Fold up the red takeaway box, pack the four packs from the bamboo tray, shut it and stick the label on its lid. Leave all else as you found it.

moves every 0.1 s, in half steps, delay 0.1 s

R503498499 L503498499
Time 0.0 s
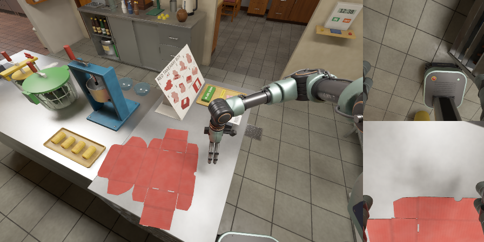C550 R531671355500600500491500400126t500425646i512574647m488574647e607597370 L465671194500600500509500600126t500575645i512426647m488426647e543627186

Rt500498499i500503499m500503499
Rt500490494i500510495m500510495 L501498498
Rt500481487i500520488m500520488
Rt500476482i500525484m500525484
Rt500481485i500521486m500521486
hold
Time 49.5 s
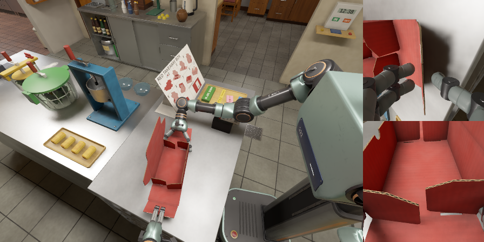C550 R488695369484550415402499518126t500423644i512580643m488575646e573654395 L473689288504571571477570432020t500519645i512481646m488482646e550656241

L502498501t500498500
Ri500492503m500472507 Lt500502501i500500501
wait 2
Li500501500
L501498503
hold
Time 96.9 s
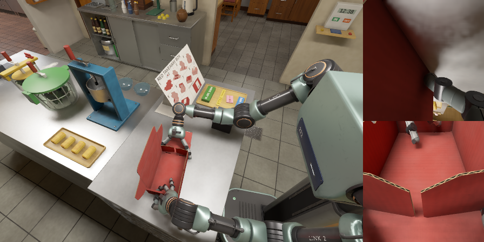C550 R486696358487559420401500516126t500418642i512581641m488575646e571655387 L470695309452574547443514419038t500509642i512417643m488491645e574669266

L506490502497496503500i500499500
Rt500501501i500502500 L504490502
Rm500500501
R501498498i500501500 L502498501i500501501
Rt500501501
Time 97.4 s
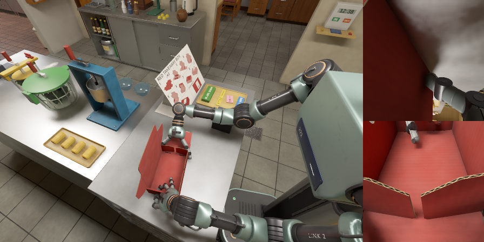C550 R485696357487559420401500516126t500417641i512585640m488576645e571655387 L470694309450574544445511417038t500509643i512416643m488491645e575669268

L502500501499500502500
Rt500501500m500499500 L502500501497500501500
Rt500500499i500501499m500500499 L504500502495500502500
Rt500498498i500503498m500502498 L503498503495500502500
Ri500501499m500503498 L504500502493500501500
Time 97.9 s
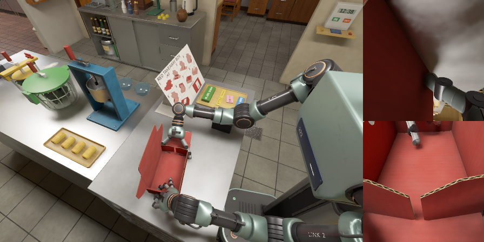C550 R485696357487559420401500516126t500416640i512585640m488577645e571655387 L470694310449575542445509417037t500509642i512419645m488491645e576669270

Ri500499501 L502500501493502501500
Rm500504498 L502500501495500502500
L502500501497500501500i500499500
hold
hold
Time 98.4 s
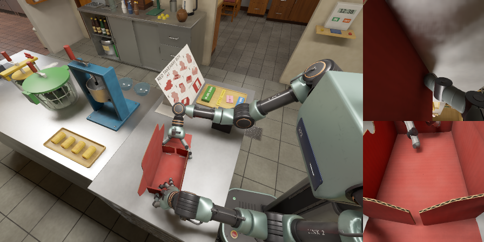C550 R485696357487559420401500516126t500414639i512585641m488581643e571655387 L470695310449577538445504417037t500509642i512419645m488491645e576669273

Rt500501501
hold
hold
R503496499
hold
hold
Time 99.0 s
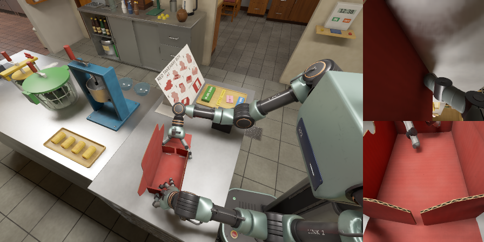C550 R485695357487559420401500516126t500415639i512584641m488582642e571655387 L470695310449577538445505417037t500509642i512418644m488491645e576669273

hold
R502498501 L501496498508504501500
L502492496518508499500
R503498499 L502492494522508498500
L500492496522508498500
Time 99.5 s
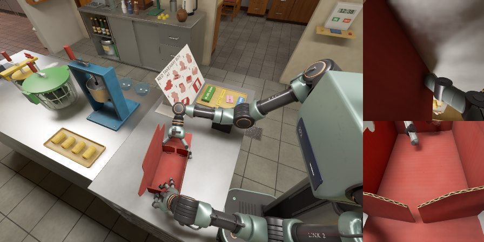C550 R485695358487559420401500516126t500415639i512584641m488582642e571655387 L470694310450574546442511419037t500509642i512418644m488491645e575669269

L501498498520508499500
L501500498515508500500
L503506499
L503510499504502502500m500504498
L503512499
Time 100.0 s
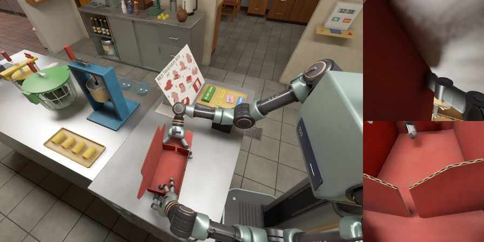C550 R486695357487559420401500516126t500414639i512584641m488582642e571655387 L470694310453568557439522424038t500509643i512417643m488491645e574670261

L503516499
L503518499
Rt500502501 L505520498
L505520498
Lt500496498
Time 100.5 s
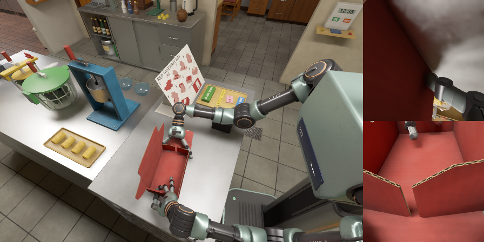C550 R486695358487559420401500516126t500414639i512584641m488582642e571655387 L470695310454568556440522424039t500510643i512416643m488492645e573669261

Rt500502501 Li500501501
hold
Rt500502501 Li500502501
L505516498497502507500
L504516500491500507500
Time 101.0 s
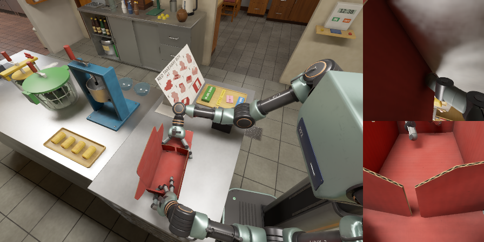C550 R486695358487559420401500516126t500415639i512584641m488582642e571655387 L470695310454569556440522423040t500510643i512415643m488492644e573669261

L506514500488498508500
L506512500488496508500
L506512500486496507500
L506510500487496505500
L506510502487496505500
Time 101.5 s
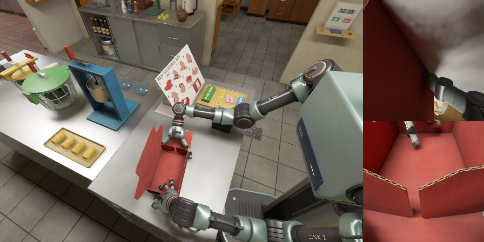C550 R486695357487559420401500516126t500415640i512584641m488582642e571655387 L470696310451574545442511419038t500509642i512417643m488492644e574669267

L504508502488494504500i500499500
L504512500m500504498
L504514500t500497499
Rt500500501 L503518497497500501500
Rt500499500 L503520497
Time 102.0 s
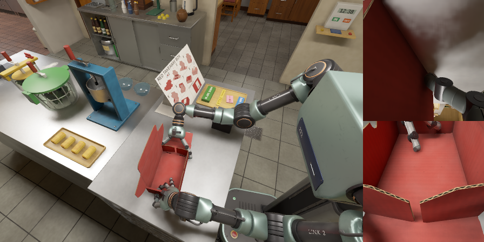C550 R486695358487559420401500516126t500415640i512584641m488582642e571655387 L470697310448576539445505417038t500509642i512416643m488492644e576669272

L503520497
L503520497
Lt500496498
Lm500503499
Li500495497
hold
Lt500497499
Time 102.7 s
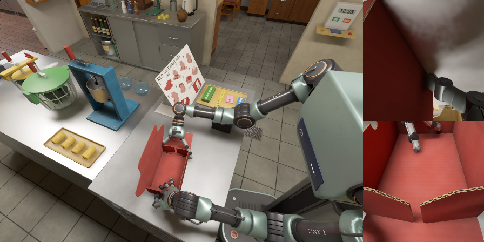C550 R486695358487559420401500516126t500414640i512584641m488582642e571655387 L470697310449577538445505416038t500509642i512415643m488491644e576669273

Li500495497m500504498
Li500496497
Li500496497
Li500495497
hold
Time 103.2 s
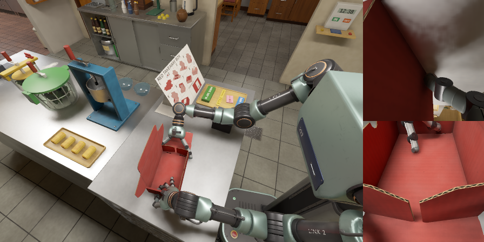C550 R486695358487559420401500516126t500414640i512584641m488582642e571655387 L470697310449577538446505416041t500509642i512410640m488492644e576669273

hold
hold
L503520499
L504524500
L504526500
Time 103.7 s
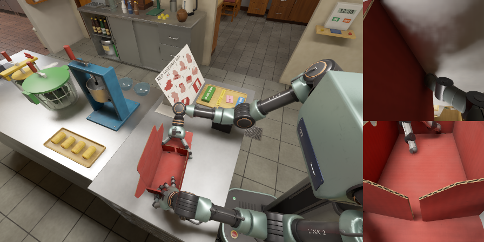C550 R486695357487559420401500516126t500414640i512584641m488582642e571655387 L470697310449577538445505416043t500509642i512406636m488492644e576669273

L504530500
Rm500501499 L504532500i500502502
Rt500501500i500499500 L504534500t500497499i500502501
hold
hold
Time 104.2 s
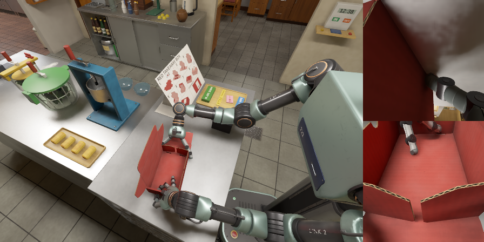C550 R486695357487559420401500516126t500415640i512584641m488582641e571655387 L470698311448577537446505416044t500510642i512406636m488492643e576669273

hold
L504534500
hold
L505528498
L505520498
L503514497
L503506497
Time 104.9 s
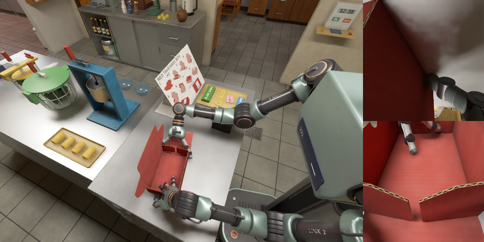C550 R486695358487559420401500516126t500415640i512583641m488583641e570655387 L470698311449577537446505416044t500510642i512406636m488492643e576669273

Rt500501501 L503500497
L503494497
Rt500502501 L503494497
hold
Rt500503501 Li500502501
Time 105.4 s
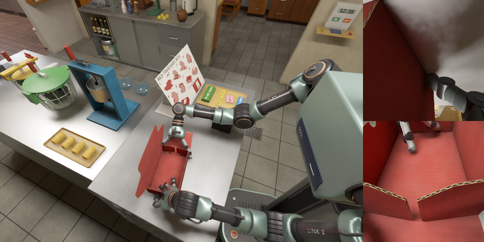C550 R485695358487559420401500516126t500415640i512583641m488583641e571655387 L470697310449577537445504416044t500510643i512407636m488492643e577669273

hold
Rt500502501 Lt500502499m500498499
Rt500501501 Lm500498500
hold
Lt500501499i500502502m500498500
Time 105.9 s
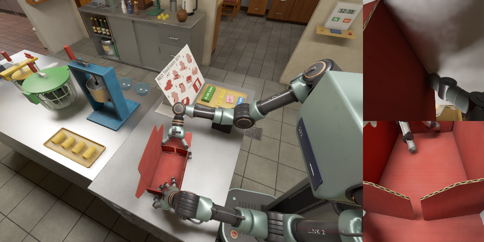C550 R485695358487559420401500516126t500417640i512583641m488583641e571655387 L470697310448577538445504416046t500513642i512408637m488491643e577669273

Lt500501499
Lt500502499m500498500
Rt500499500 Lt500502499
Lt500503500i500502501m500498499
Lt500505501i500502501
